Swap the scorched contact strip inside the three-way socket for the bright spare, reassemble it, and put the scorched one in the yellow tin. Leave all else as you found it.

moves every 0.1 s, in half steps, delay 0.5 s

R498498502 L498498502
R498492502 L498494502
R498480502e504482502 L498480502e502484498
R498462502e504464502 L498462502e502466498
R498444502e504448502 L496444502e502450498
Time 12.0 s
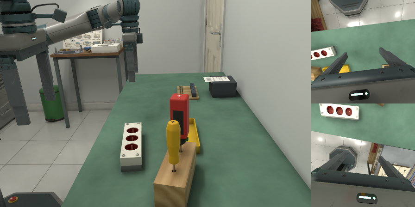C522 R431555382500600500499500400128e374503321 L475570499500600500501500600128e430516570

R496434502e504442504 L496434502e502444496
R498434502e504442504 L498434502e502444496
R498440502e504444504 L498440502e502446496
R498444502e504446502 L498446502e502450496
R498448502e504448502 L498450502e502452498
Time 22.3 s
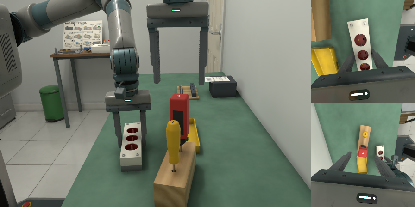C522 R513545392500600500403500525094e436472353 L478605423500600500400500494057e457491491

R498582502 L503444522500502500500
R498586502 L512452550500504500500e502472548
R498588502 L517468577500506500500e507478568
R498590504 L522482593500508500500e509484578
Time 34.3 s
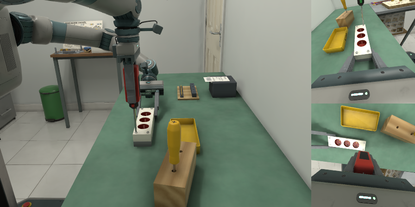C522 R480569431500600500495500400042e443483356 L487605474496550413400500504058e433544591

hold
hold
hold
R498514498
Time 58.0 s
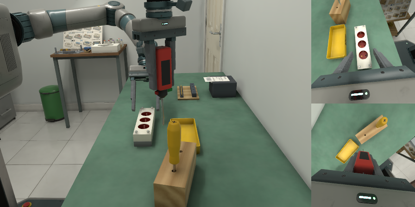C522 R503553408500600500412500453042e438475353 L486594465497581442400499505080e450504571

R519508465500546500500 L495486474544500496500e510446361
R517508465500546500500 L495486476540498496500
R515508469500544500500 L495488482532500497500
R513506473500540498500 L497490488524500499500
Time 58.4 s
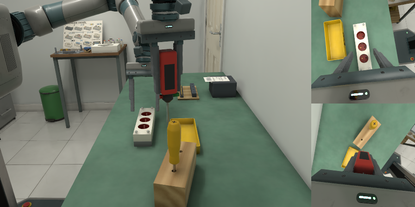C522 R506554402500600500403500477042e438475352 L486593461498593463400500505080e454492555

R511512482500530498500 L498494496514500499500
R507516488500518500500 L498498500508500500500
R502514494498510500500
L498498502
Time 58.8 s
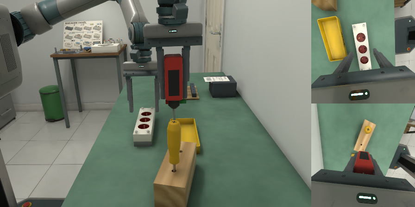C522 R510556396500600501400500505042e438477351 L486591457500599488400500504080e456481532

hold
R496494502500500500500
hold
hold
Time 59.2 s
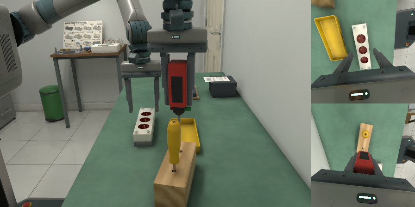C522 R512559392500600501403500524042e438478350 L486590455500600500400500504080e456479523

R498496502
hold
R498496506 L498498506
hold
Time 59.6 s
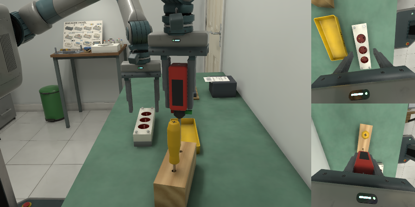C522 R513560391500600500403500526042e438479350 L486590455500600500400500504080e456478522

hold
R498494504
hold
hold
R498508502 L498516500
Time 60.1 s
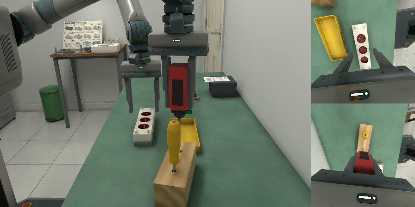C522 R513560391500600500403500526042e438479350 L486590455500600500400500504080e456479522

R500520504 L500536500
R500528502e510516506 L500552500
R500530502e510516506 L500554500
R498536502e510518504 L498546500
R496546502e512528501 L496534502
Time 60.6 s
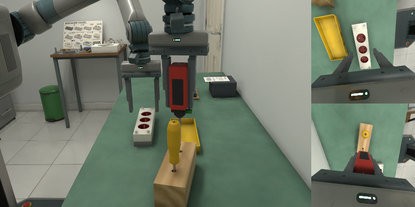C522 R513560392500600500403500526042e438479351 L486590455500600500400500504080e456479523

R496554502e514534501 L496520502
R496558502e514534503 L498508502498500498460
R498548502e512528503 L498500502500500498460
R498534502e510524504 L498498502500500500460
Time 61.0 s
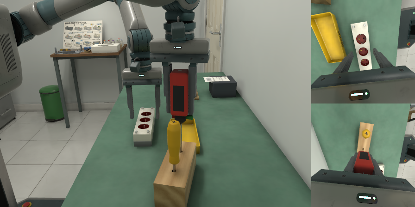C522 R513565392500600500403500526042e439481351 L487597455500600500400500504080e458483521

R498516502e508518504 L498498502500500500490
R496506502500500500540e506510506 L498498502500500500490
R496500502500500500540 L498498502500500500490
R498498502500500500531
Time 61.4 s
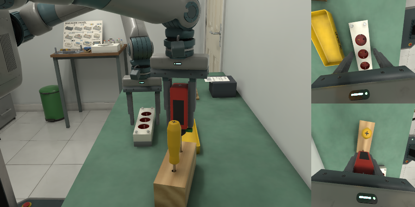C522 R513574392500600500403500526042e441485350 L486602455500600500400500504068e459486520

hold
hold
hold
L498496502
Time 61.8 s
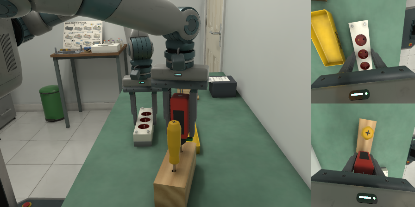C522 R513579392500600500403500526063e442487350 L486602455500600500400500504058e459486520

L498486502
L498472502
L498452502
L496442506
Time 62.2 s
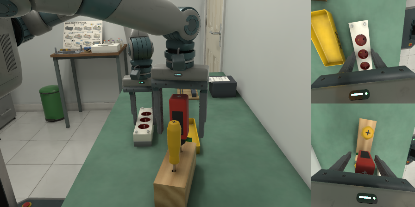C522 R513579392500600500403500526094e442487351 L486602455500600500400500504058e459486520

L497446524e489470524
L500460542
L502476554
L500490552
L500496536
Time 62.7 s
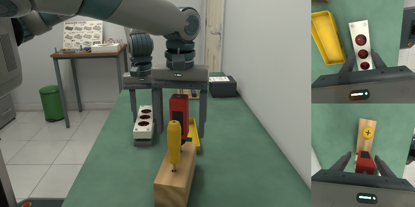C522 R513579392500600500403500526094e442487351 L487598455500600500400500504058e458484521

L499498518
R496498500
hold
hold
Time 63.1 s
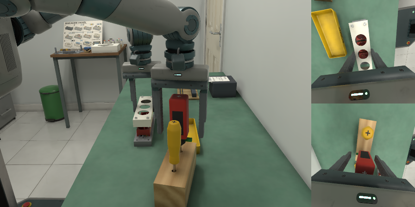C522 R513579392500600500403500526094e442487351 L487591462500600500400500504058e456478529

hold
R498512502 L501498524
R496526502 L504498548
R486526505 L509498580e491502562
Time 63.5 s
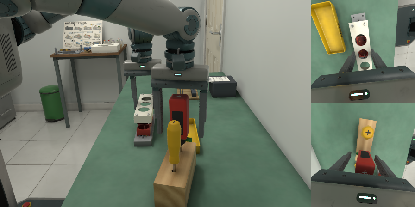C522 R513579392500600500403500526094e442487351 L487591465500600500400500504058e456478531

R476514509e500516490 L512498602e485502579
R472502509e495514484 L515496617e482518601
R474498507e495516484 L515496625e479536619
R478498507 L517498627e477556627
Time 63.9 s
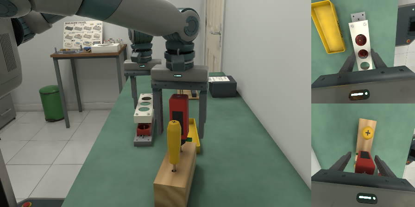C522 R513580392500600500403500526094e442487350 L487591467500600500400500504058e456478531

R480500507 L516500629e471554621
R484500507 L516502629e465558618
R490496504 L515506623e464550600
R506482498 L512532600
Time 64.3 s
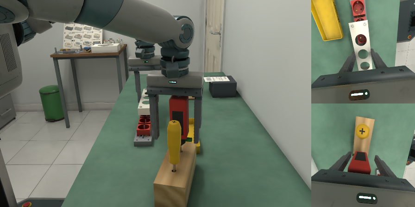C522 R509583393500600500403500526094e441490348 L490591487500600499400500504058e452480551

R520470493 L509556566e492560542
R530462491 L503572534e505570522
R530456491 L501568512
R522440493 L498552502
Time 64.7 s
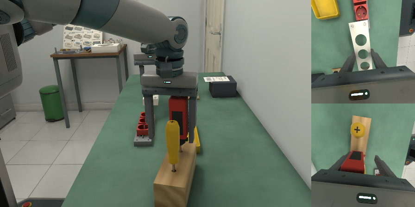C522 R507584394500600500403500526094e440490346 L492591506500600499400500504058e447487567

R510422496 L496534500
R502400498 L496516500
R498388498 L496506500500500500523
R498382498
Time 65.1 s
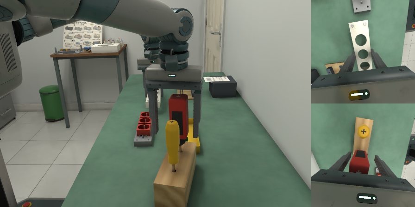C522 R511579393500600500403500526094e441489348 L494601518500600500400500504058e444497577

R496386500
R496404500e493460522
R496426500
R496456500
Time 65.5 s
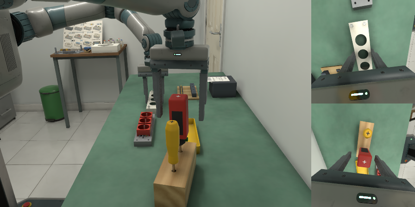C522 R513565392500600501403500526094e440484349 L494607518500600500400500504058e445502578

R498478500 L498494500
L500476498
L498452496
L495428486
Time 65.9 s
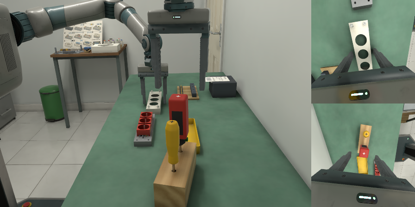C522 R513545392500600501403500526094e437475352 L494607518500600500400500504081e445503578

L493418468
L491434432e518460455
L486462399500500500483
L485484377
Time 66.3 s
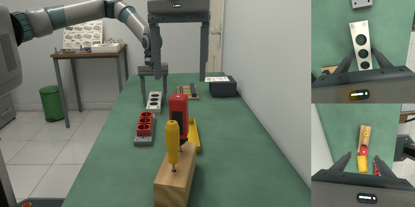C522 R513543393500600500403500526094e437474352 L494604518500600500400500504081e445501578

L482496369
L482498369e546498396
R496498500 L480498369e541498392
L482496367e537498388
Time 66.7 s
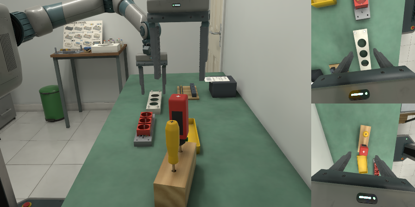C522 R513543393500600500403500526094e437474352 L493593511500600500400500504078e445496576

L482498367e533504388
L482498367e529508387
L482498369e523510387
L483498375e517510389
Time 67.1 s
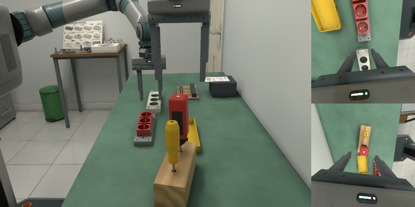C522 R513543392500600500403500526094e437474352 L491593488500600500400500504064e453493560

L483498387
L486498409
L489498434
L492498462
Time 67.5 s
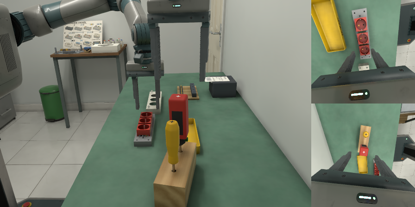C522 R513543392500600500403500526094e437474352 L488592465500600500400500504064e459493541

L495498482
hold
hold
hold
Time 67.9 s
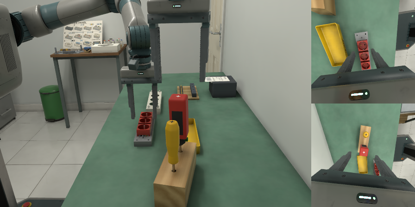C522 R513543392500600500403500526094e437474352 L486592446500600500400500504064e461494523

L498514500
L498530500
L498544500
L498546500
L498540500
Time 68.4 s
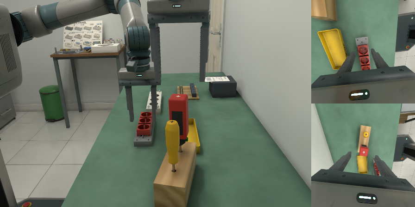C522 R513543392500600500403500526094e437474352 L486592442500600500400500504064e461495518

L498532502
L498518502
hold
hold
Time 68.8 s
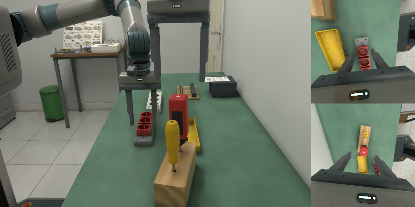C522 R513543392500600501403500526094e437474352 L486598442500600500400500504064e462499517

hold
L498498502500500498460
L498498502500500498460
L498498502500500500460
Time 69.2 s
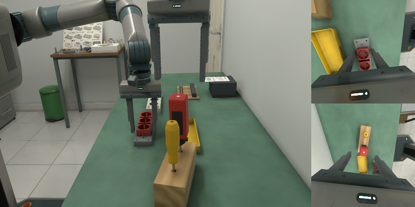C522 R513543392500600501403500526094e437474352 L486603442500600500400500504064e463502517

L498498502500500500490
L498490502500500500490
L498478502500500500490e498488498
L500458504e496478504
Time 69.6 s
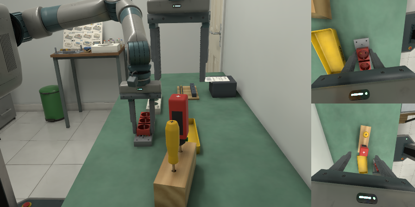C522 R513543392500600501403500526094e437474352 L486603442501600500400501504044e463502517

L504440510e493464512
L519440531
L539458562
L560478590
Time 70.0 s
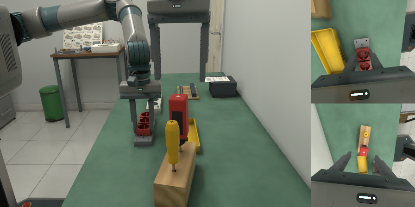C522 R513543392500600501403500526094e437474352 L486603442500600500400500504044e463502517

L569492607
L573498613
L575498613e495516568
L568512603e496522554
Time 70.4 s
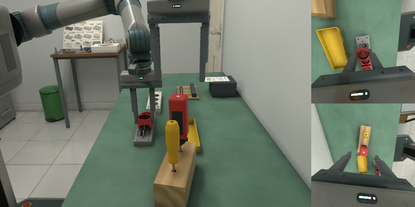C522 R513543392500600501403500526094e437474352 L488594444501600500400501504044e462496519

L558534586e500534538
L539556560e503544522
L521566533
L507560514
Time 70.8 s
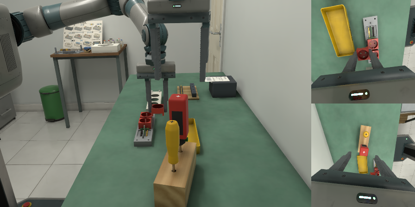C522 R513543392500600500403500526094e437474352 L502592465500600500400500504044e461497535

L500546502500502498500
L496528500
L496514500
L498504500500500500519
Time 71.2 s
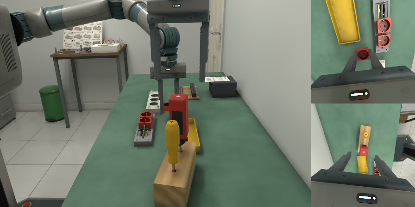C522 R513543392500600500403500526094e437474352 L509599476500600500400500504044e461501540

hold
hold
hold
L498484500
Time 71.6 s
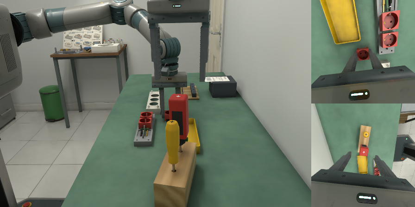C522 R513543392500600500403500526094e437474352 L510607477500600500400500505044e461507540

L498462502
L492436494
L479418485e492450498
L456424464
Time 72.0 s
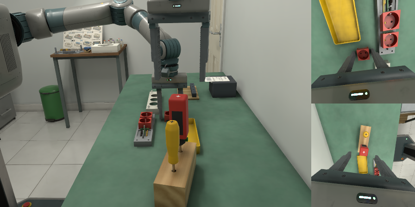C522 R513543392500600500403500526094e437474352 L510607477500600500400500505063e462508540

L429450437
L410478420500500500500
L406492414
L415496424e504486452
